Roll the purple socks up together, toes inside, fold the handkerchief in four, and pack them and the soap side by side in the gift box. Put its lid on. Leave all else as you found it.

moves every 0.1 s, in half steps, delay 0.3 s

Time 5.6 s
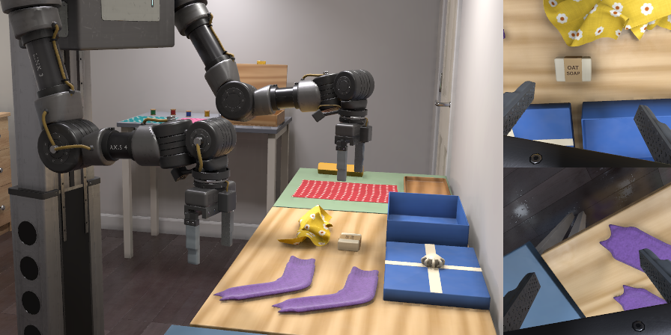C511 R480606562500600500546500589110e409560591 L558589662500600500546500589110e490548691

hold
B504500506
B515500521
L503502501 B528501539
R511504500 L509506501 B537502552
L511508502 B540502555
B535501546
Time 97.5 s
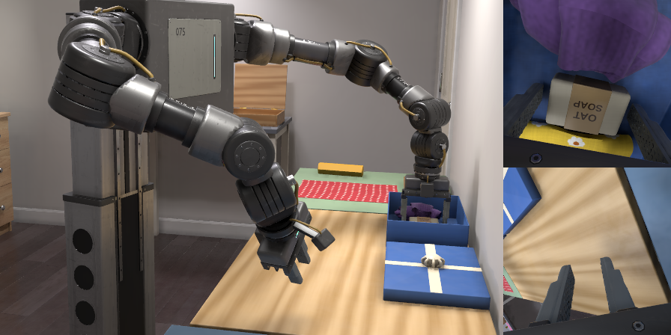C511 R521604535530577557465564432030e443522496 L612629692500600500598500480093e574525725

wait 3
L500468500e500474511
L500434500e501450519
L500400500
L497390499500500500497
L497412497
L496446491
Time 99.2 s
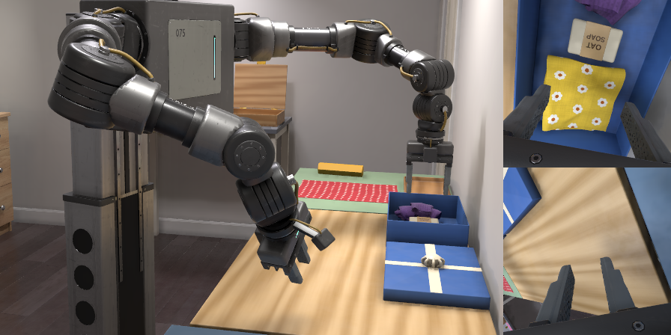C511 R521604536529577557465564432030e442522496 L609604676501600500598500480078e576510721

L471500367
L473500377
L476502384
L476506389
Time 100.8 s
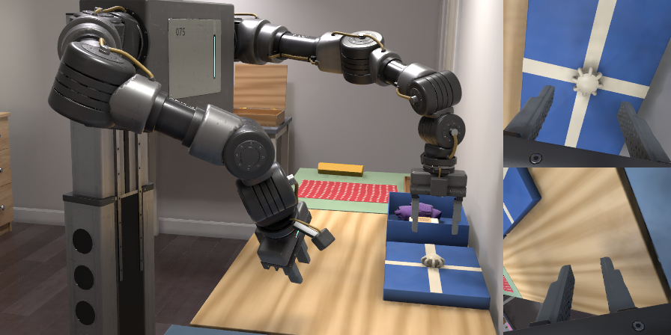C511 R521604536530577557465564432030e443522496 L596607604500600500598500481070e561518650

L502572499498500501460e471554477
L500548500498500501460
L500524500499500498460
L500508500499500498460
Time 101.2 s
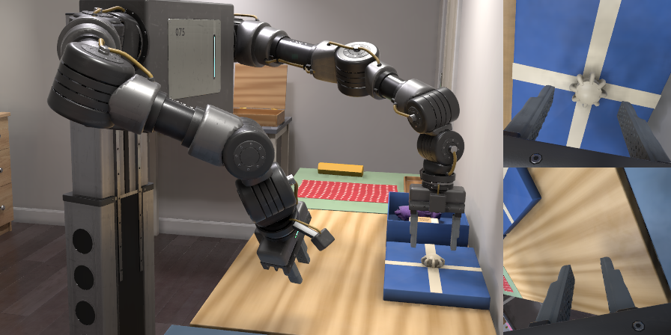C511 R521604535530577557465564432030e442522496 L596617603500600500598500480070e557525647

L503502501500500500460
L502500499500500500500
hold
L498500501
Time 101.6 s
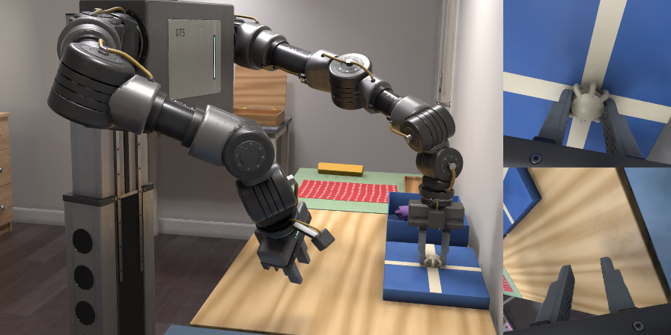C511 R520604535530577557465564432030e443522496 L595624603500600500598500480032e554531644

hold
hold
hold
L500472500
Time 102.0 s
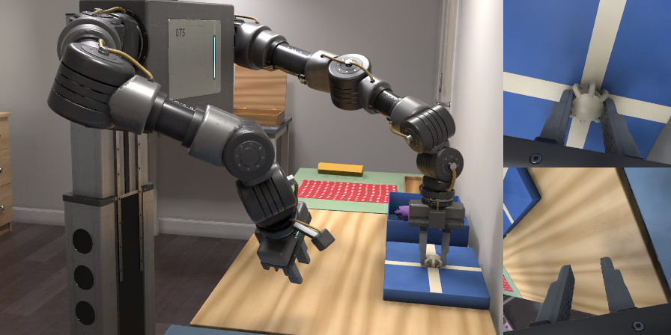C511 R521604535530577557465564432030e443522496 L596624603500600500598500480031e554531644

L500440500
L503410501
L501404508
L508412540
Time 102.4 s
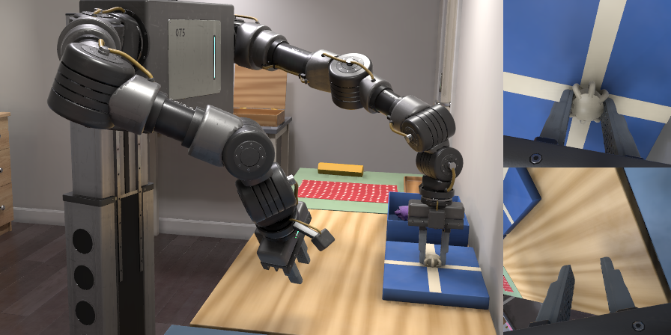C511 R521604535530577557465564432030e442522496 L595622603500600500598500480031e555530645

L514428576e565430601
L522458606e561444622
L522484618
L526498632
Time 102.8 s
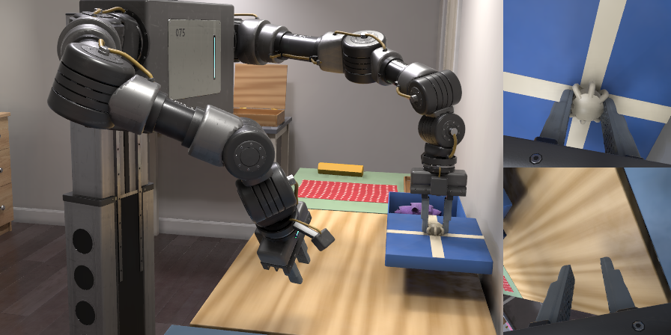C511 R520604535530577557465564432030e443522496 L596604606501600500598499480031e564516655

L528498642
L529500650
L531500654e511486634
L530498652
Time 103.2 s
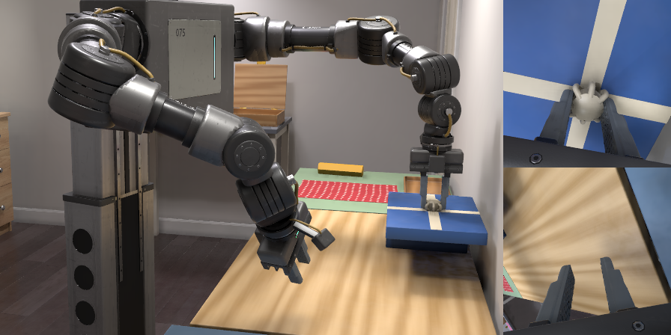C511 R521604536529577557465564432030e443522496 L601599629501600499598499480031e575508681

L527498640
L525498624
L522500606
L515500578
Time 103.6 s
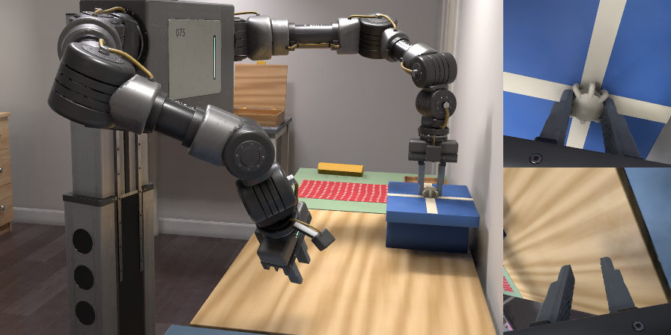C511 R521604536530577557465564432030e443522496 L606599660500600499598500480031e578506709

L508500551
L504498524502500499500
hold
hold
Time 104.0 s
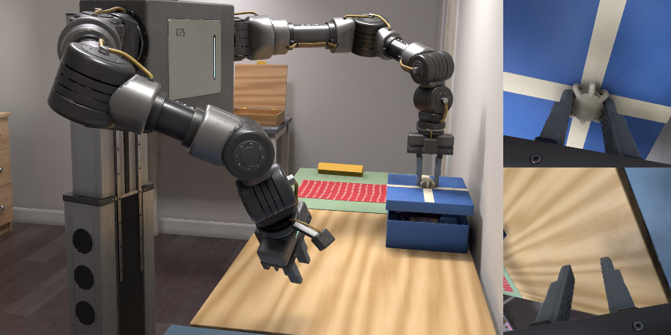C511 R521604536530577557465564432030e442522496 L610599682500600499598500480031e575506726

L500500500
hold
L500504500502500499500
L497512497502500495500
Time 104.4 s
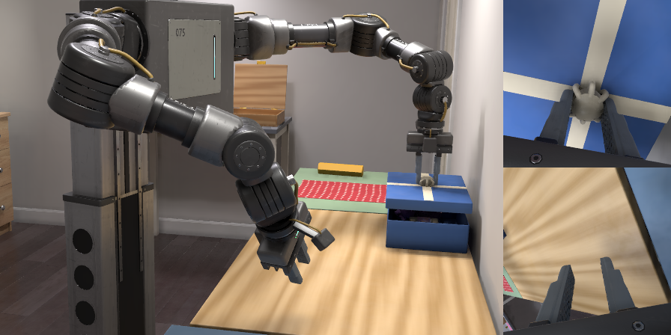C511 R521604535530577557465564432030e442522496 L611599685500600500598500480031e575506728

L493518494501500493500
L493520494501498493500
L496514495502498495500
hold
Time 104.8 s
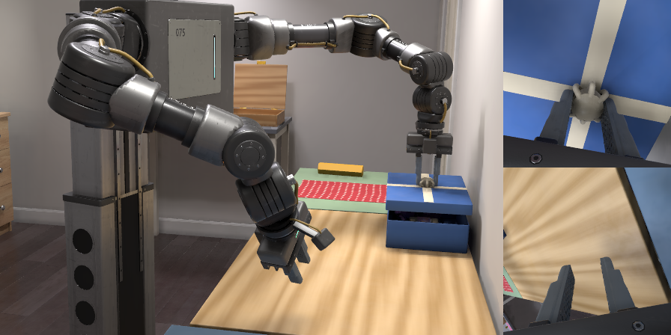C511 R521604536530577557465564432030e443522496 L611600685501600501598499480031e575506728

hold
hold
L498502501
L498506501499502498500
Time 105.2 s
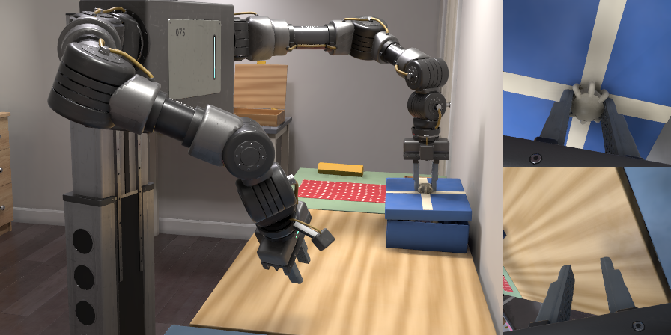C511 R521604535530577557465564432030e443522496 L610603684505600502598495481031e575508727

L498510501
L498512501
Re502500499 L501510502e501498493
L505504502e502494495
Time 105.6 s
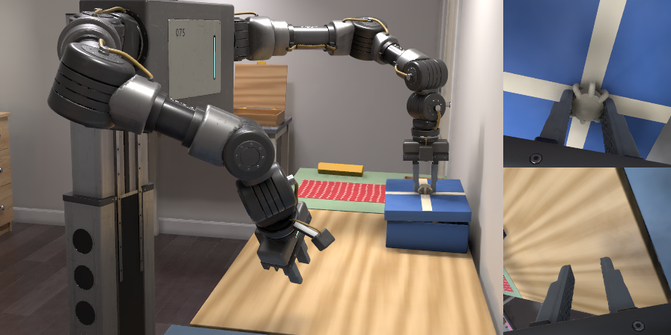C511 R521604535530577557465564432030e443522496 L610604684506600502598495480031e575508728

Re500502500 L508498503e498496496
L507500506
L507500508
L508498503
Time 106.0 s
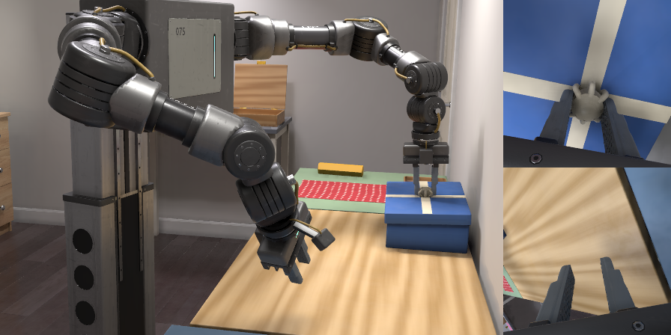C511 R521604535530577557465564432030e443522496 L610605684506600502598495480031e575508727

L505502502501500502500
L502506499500500504500
L500508500498500505500
L500510500498500505500
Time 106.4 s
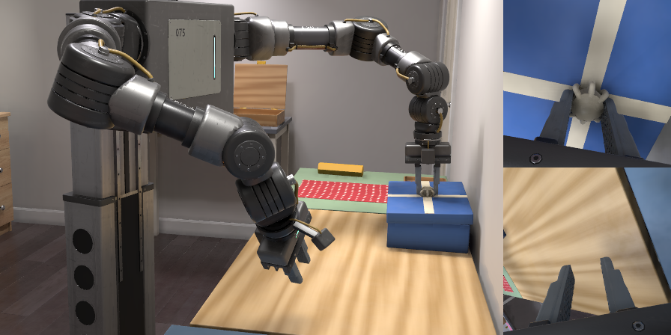C511 R521604535530577557465564432030e442522496 L611606685506600502598495480031e575508727

L500510500498500505500
L500510500
L499510498
L500510500
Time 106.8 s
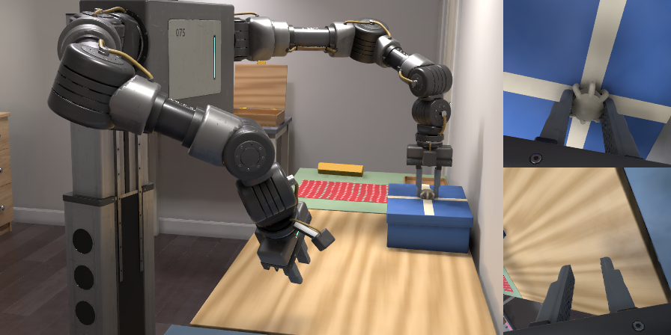C511 R521604535530577557465564432030e442522496 L612608685502600501598498480031e575509726

L500510500
L498512501
L498512501
L500510500
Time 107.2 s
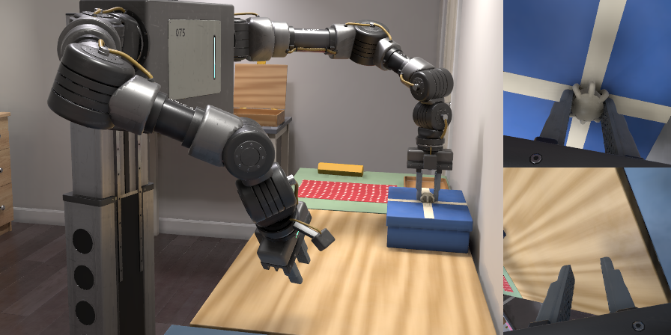C511 R521604535530577557465564432030e442522496 L612610685501600500598499480031e575511725

L500508500
hold
L500506500
hold
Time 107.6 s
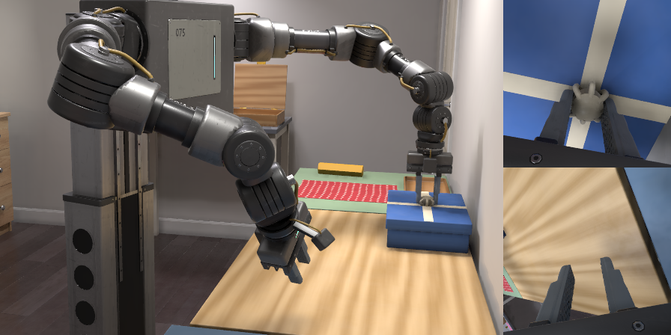C511 R521604535530577557465564432030e442522496 L612612685500600500598500480031e575512725

hold
L500500500500500500500
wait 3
L500502500500500500534
L500504500
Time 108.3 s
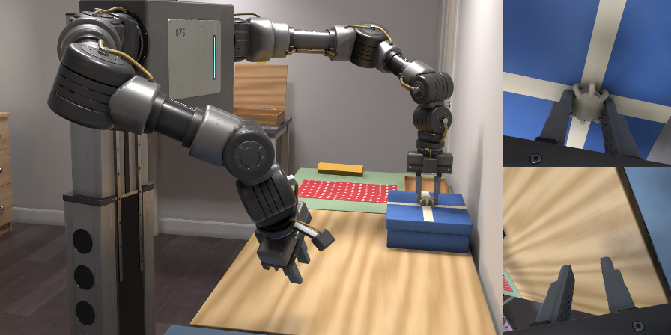C511 R521604535530577557465564432030e442522496 L612612685500600500598500480031e575512725

L500506500
hold
hold
hold
hold
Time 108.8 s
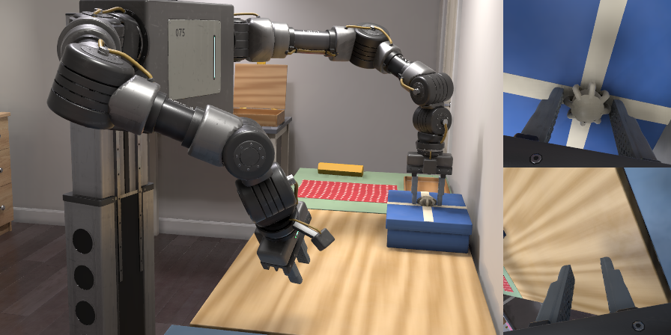C511 R521604535530577557465564432030e442522496 L612613685500600500598500480059e575513724

L500498500
L500494500
L500480500
L498462501
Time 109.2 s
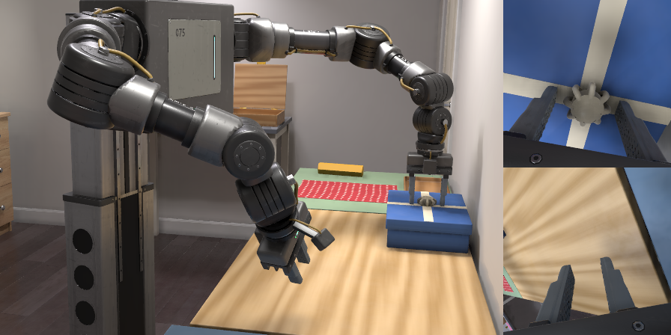C511 R520604535530577557465564432030e442522496 L612612685500600500598500480065e575513724

L498438501
L484422493496500502500
L449418476484500509500
L414426459472500516500
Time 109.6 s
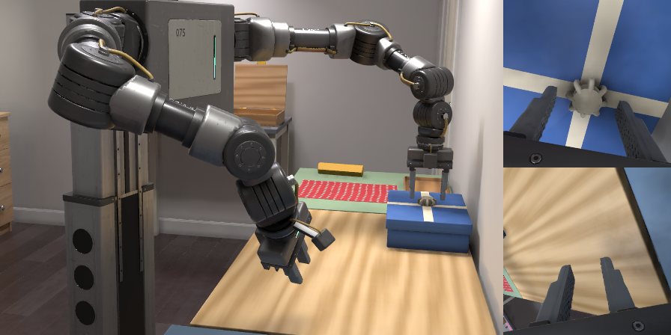C511 R521604535529577557465564432030e442522496 L612607685501600500598500480065e575511725

L402442456468500517500e476486568
L413460462472500516500e479492554
L450478477483502511500e488498529
hold
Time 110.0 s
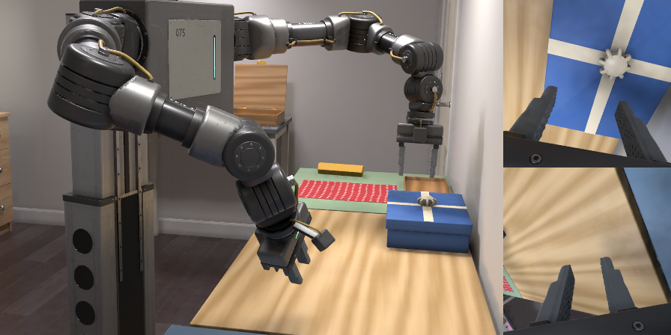C511 R521604535530577557465564432030e442522496 L600592679495599487598503480065e572504735

hold
L499502498
hold
hold
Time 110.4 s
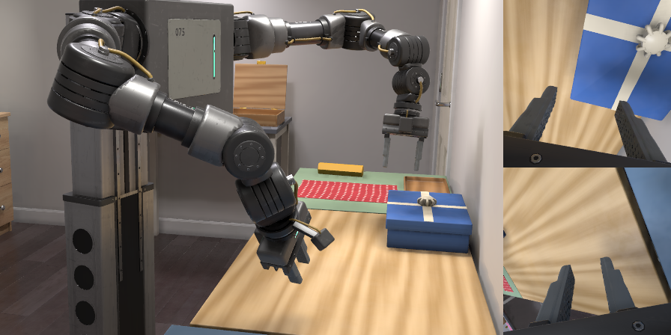C511 R520604535530577557465564432030e443522496 L591588675489597478598506479065e570503742

hold
hold
hold
hold
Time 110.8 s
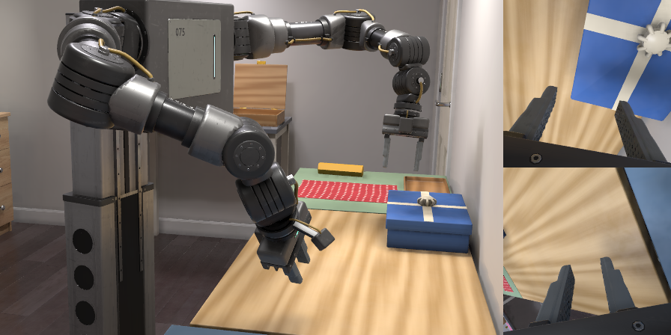C511 R520604536530577557465564432030e443522496 L591588675489597477597506479065e570503742

hold
hold
hold
hold
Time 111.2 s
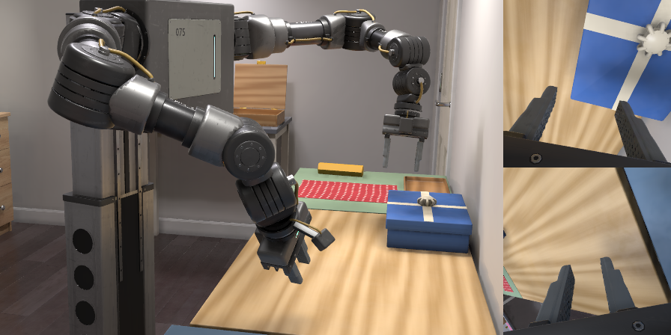C511 R521604535530577557465564432030e442522496 L591588675489597477597507479065e570503742

hold
hold
hold
hold
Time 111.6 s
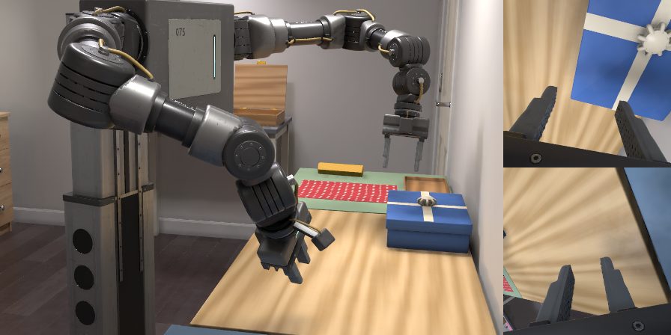C511 R521604535530577557465564432030e442522496 L591588675489597477597507479065e570503742

done
